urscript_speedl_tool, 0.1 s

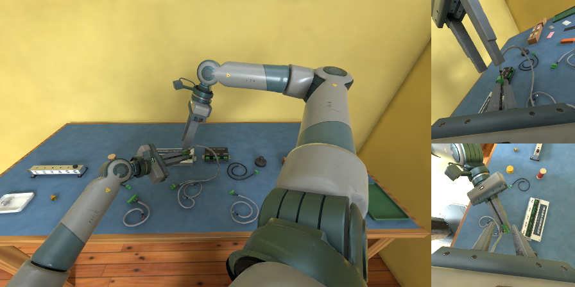R -109 388 525, -36 92 -15, -20 8 98, 48. L -119 460 530, 63 36 69, 54 43 -72, 6. Camera 596, 0 60 80, 100 -1 0

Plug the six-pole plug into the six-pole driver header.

speedl(in_tool([-0.038, -0.013, 0.006, 0.03, 0.01, 0.71]), a=5) # right
rq_move(160) # right
speedl(in_tool([0.000, 0.000, 0.000, 0.00, 0.01, 0.71]), a=5) # left
rq_move(255) # left
